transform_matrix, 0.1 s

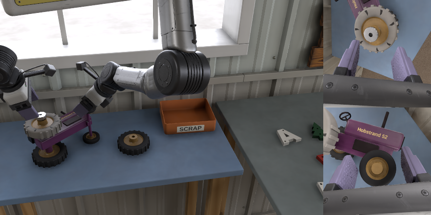R 203 -31 145, 48 50 -72, 73 -69 0, 76. L 145 138 223, 22 -29 -93, -94 20 -28, 57. Base. Camera -746 175 749, 74 -39 -55, -46 -89 0
right matrix: 0.497 0.725 0.477 0.203 0.522 -0.689 0.503 -0.031 0.693 -0.001 -0.721 0.145; gripper: 0.076
left matrix: -0.271 -0.937 0.219 0.145 -0.935 0.203 -0.289 0.138 0.226 -0.283 -0.932 0.223; gripper: 0.057
base: 0.000 0.000 0.000

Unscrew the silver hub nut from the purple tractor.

right matrix: 0.497 0.725 0.476 0.203 0.522 -0.688 0.504 -0.032 0.693 -0.002 -0.721 0.145
left matrix: -0.317 -0.940 0.126 0.155 -0.939 0.293 -0.179 0.129 0.131 -0.175 -0.976 0.212
